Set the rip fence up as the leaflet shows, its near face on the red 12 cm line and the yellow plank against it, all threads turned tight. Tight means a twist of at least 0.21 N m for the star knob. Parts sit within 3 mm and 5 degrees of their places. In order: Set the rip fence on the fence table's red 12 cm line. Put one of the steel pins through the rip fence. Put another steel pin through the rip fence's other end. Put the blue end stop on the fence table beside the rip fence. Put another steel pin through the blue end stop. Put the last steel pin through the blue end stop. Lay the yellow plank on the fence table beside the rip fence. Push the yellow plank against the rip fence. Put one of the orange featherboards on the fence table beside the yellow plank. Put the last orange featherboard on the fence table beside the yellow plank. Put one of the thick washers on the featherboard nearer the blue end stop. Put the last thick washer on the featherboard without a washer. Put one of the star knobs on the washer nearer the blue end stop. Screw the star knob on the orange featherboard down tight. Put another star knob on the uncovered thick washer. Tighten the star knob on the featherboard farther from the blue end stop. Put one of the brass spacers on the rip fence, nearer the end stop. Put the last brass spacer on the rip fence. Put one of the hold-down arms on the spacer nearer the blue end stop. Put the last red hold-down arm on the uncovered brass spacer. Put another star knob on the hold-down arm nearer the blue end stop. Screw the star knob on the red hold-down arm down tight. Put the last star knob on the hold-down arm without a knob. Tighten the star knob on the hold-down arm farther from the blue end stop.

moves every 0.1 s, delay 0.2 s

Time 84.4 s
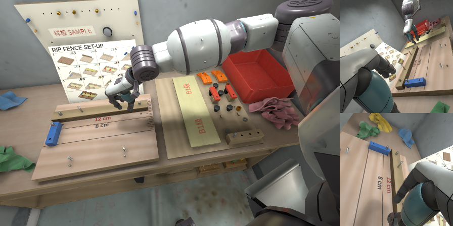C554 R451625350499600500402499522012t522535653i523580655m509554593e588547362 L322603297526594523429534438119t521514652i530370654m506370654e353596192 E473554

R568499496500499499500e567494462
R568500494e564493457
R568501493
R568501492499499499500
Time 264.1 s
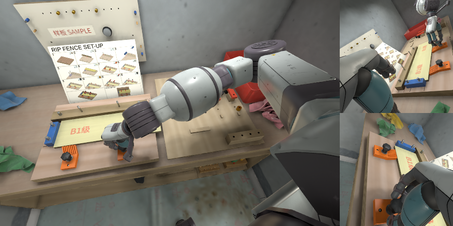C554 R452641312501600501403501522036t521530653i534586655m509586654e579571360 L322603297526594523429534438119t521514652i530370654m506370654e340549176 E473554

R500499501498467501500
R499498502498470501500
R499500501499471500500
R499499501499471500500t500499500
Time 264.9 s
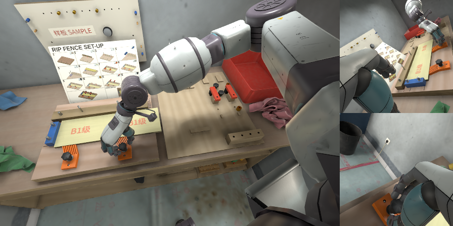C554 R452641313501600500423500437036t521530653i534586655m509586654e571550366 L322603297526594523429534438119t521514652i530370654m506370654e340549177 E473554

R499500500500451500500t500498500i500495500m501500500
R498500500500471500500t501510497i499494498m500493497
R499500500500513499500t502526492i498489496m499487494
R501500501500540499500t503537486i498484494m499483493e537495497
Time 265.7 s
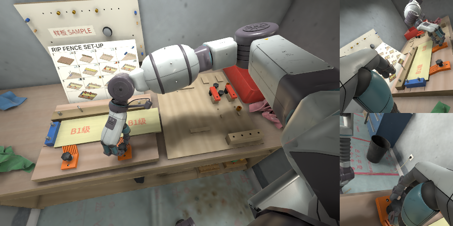C554 R451641313501600500445500416021t521538652i534579654m509579654e568563364 L322603297526594523429534438119t521514652i530370654m506370654e340549177 E473554

R501500499500536501500t504528489i498485495m500485494e530534485
R501500500501536501500t504526491i498487496m500487495e524538484
R501500500501536501500t503524492i498488496m499488495
R500500500501536501500t503522493m499488496
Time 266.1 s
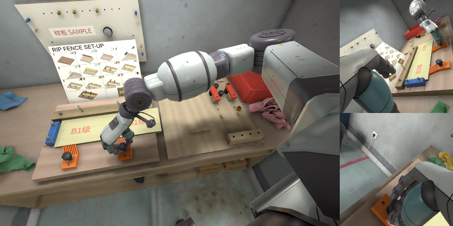C554 R452641312501600499410501457021t521538652i534579654m509579654e581569360 L322603297526594523430535438119t521514652i530370654m506370654e340549177 E473554

R500501499501537500500t503521493i498488496
R500501500501542500500
R500500500501547500500t503522493
R500500500501550500500t503524492i497487496e465545486
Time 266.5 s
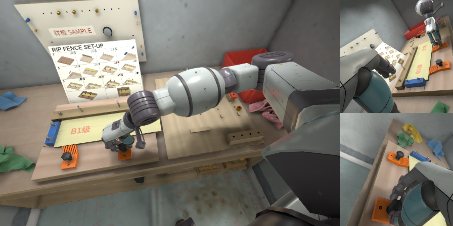C553 R452641312500600499401501510021t521538652i534579654m508580654e585582354 L322603297526594523429534438119t521514652i530370654m506370654e340549177 E473554

R500500500502550500500t502522493i497488497m500489496e453538489
R500500500502538499500t501509498i499495499m500496499e457524494
R500500500502523499500t499500500i501500500m500501500
R501500500501514499500i501501500
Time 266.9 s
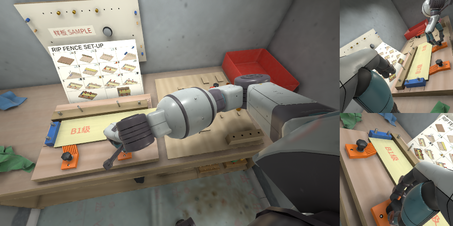C554 R452641312499600498432500573021t523538653i534580654m508579654e572600348 L322603297526594523429534438119t521514652i530370654m506370654e340549177 E473554

R501500500501512499500t500500499m500501500
R500501500501512499500i500501500m500501500
R499501500500512499500t500499500i499502500m500502500e483509495
R500500500500512499500t500496500i499505499m500505500
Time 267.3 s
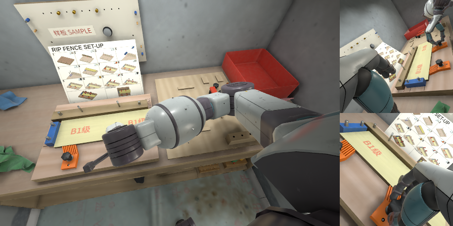C554 R452641312499600500455500589025t522535653i535581655m509581654e563606346 L322603297526594523429534438119t521514652i530370654m506370654e340549177 E473554

R499499499500512499500t500494500i499506499e480497504
R499500499500512499500t500495500i500503500e475472520
R499500501501508500500t500498501e481469520
hold
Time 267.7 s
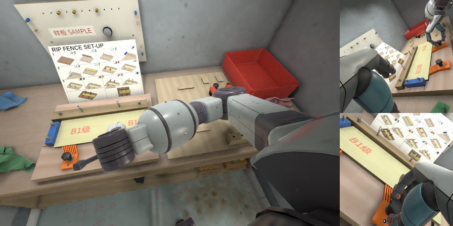C554 R452641312499600499472500596034t522531653i534586654m509585654e556608345 L322603297526594523429534438119t521514652i530370654m506370654e340549177 E473554

hold
Rt500501500
hold
hold
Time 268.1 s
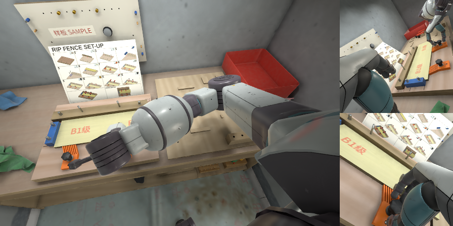C554 R452641312499600500479500598037t521529653i534587654m509586654e552601350 L322603297526594522430534438119t521514652i530370654m506370654e340549177 E473554

R499500500499477499500e523478512
R499500500499454499500
R501499502499446500500i499500500e557450519
R503500501498446501500
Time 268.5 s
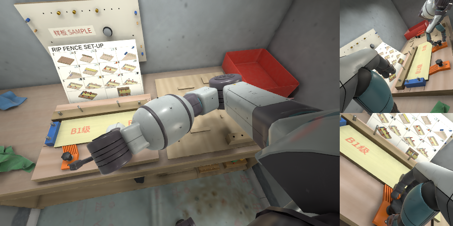C554 R451641312500600500475500597036t521530653i534587654m509586654e555598352 L322603297526594523429534438119t521514652i530370654m506370654e340549177 E473554

R501498501498448501500e548453510
R500499500498450501500
R499499501498454501500e520455509
R500500501498460501500
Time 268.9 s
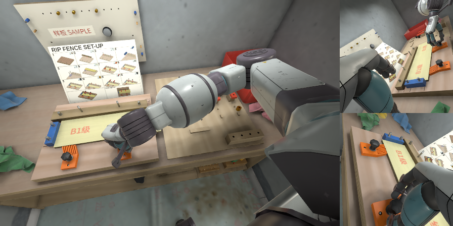C554 R451641312502600500414501551036t521530653i533587654m509586654e575578358 L322603297526594523429534438119t521514652i530370654m506370654e340549177 E473554

R500499502498464501500
R500499502498467501500e489460510
R499498501498469501500
R499499501499471500500e477464509
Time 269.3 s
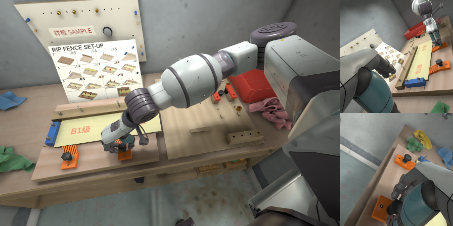C554 R452641312501600501402502482036t521530653i533587654m509586654e579561362 L322603297526594523430534438119t521514652i530370654m506370654e340549177 E473554

R499500501499472500500
R499500502499470499500t500504500i500497500m500497500e483499503
R500500501499467499500t500505500i500494500m500495500e487528499
R500499500499466500500t500505500i500496500e487543496
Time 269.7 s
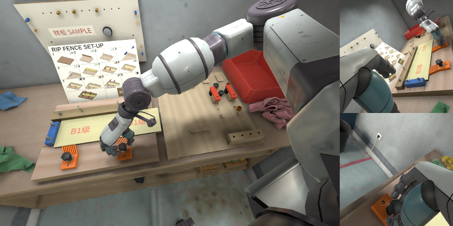C554 R452641312500600501416501446036t521530653i533587654m509586654e571547366 L322603297526594523429534438119t521514652i530370654m506370654e340549176 E473554

R500501499499462500500t500505500i500495500m501495500e478541496
R499500500500454499500t500504500i500495500m501495500
R498500499500464499500t500502499i500499499m500498499
R499500500500504499500t501516495i499493497m499492496
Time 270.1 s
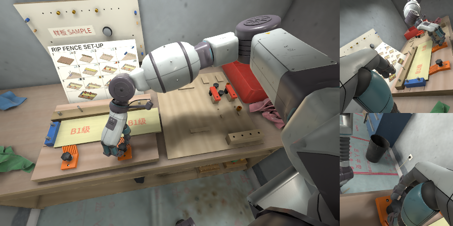C554 R452641312500600500458500409026t522535653i533582655m509581655e565561365 L322603297526594522429534438119t521514652i530370654m506370654e340549176 E473554

R501500500501537499500t502530490i498488496m499488495e534496498
R503500500500544500500t501527491i498489497m499490496
R502499500500540501500t503528490i498487496m500489495e534492497
R501500499500537501500t504529489i498485495m500487494e531498495
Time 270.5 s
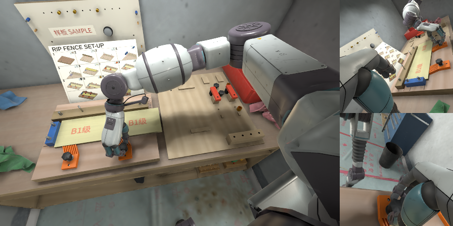C554 R452641312501600501461501408022t522537653i533580654m509578653e564562364 L322604297526594523430535438119t521514652i530370654m506370654e341549176 E473554

R500500498500536500500t505531488i498484495m500485494e531517490
R501499498500535500500e531538484
R502500499500535501500i498486496m499487495e526541483
R501500498501536501500t504530489
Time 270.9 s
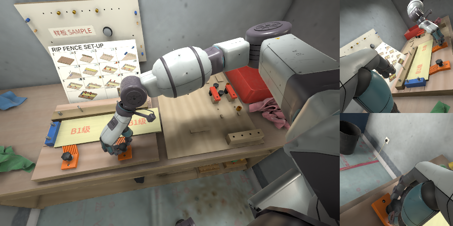C554 R452641313502600500418501443021t521537653i534579654m509578653e577564362 L322603297526594523430534438119t521514652i530370654m506370654e341549177 E473554

R501500498501537500500t504528490i498486496m499488495
R500500498501538500500t504526491i498487496
R500500498501543500500t503525491m500489495
R500500498501547500500t503524492i498488497m500490496
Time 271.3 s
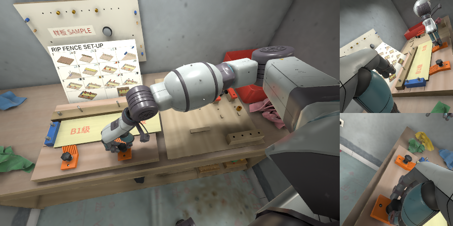C554 R452641312501600499400501492021t521538653i534580654m508578654e584578356 L322603297526594523429534438119t521514652i530370654m506370654e340549176 E473554

R499500498501551500500
R499500498502553500500t503520494i498490497m500491497e453547483
R499500499502541499500t501509498i499496499m500496499
R499500499502523499500t500501500i500500499m500501500
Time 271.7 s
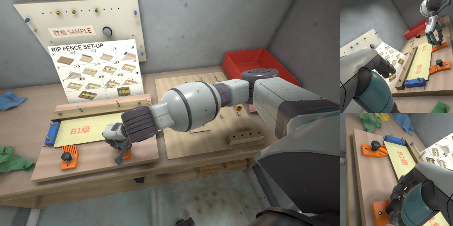C554 R452641312500600498418501557022t521538653i534580654m509578653e577596349 L322603297526594523429534438119t521514652i530370654m506370654e340549176 E473554

R500500499501513499500t501500500i500501500
R500500499501510499500i500501500
R499500500501510499500t501500499i500501500m500500499
R499500500500510499500t501498500i500502500m500502500e486507497
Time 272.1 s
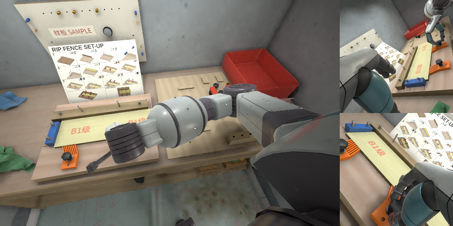C554 R452641312499600499448501586025t520536653i534581654m509580654e566607345 L322603297526594523430534438119t521514652i530370654m506370654e340549177 E473554

R500500500500510499500t501494500i500506500m500506500
R500500500501510500500t501494500m500506500
R500500499500510500500t500496500i500503500m500503500
R499500498500510500500t500499500i500499500e482489509
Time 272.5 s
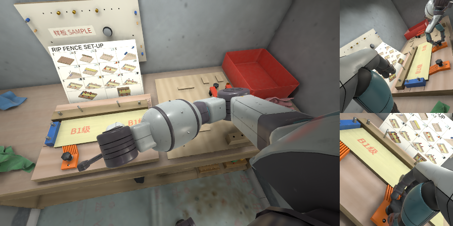C554 R452641312500600499462501592031t521533653i534584654m509583654e561610343 L322603297526594523429534438119t521514652i530370654m506370654e340549177 E473554

R499500499500508499500e478460529
R500500503501488499500t500501500e501445536
R500500503500463499500e535445529
R502500501499449500500
